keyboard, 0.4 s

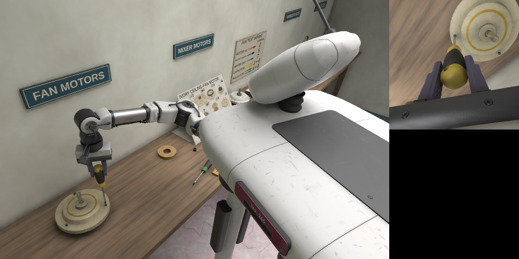R -316 686 687, 0 100 0, -97 0 -24, 33. Base. Camera 919, 3 57 82, 100 -5 0

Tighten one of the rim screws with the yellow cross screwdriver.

> d1 f1 w1 q46 x10
